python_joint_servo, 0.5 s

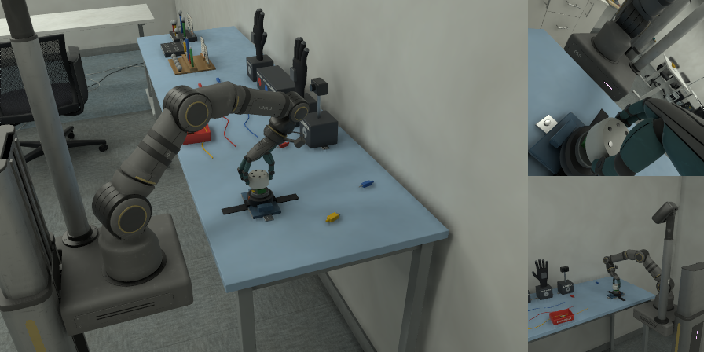R joints -20 39 -3 73 15 103 -160, 419 153 85, 0 0 -100, -100 5 0, 51, tips 13 8 104, 18 71 105, 3 71 105. Torso joints 513. Base. Camera 96 -962 795, 25 82 -52, 95 -31 -4
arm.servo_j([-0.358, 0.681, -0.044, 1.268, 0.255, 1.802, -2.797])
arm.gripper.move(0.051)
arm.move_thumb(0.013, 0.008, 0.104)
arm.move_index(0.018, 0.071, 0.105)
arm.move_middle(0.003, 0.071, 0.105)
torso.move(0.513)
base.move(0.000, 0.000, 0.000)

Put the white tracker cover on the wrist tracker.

arm.servo_j([-0.354, 0.693, -0.046, 1.269, 0.240, 1.789, -2.813])
arm.gripper.move(0.036)
arm.move_thumb(0.014, 0.033, 0.100)
arm.move_index(0.017, 0.055, 0.104)
arm.move_middle(0.004, 0.060, 0.103)
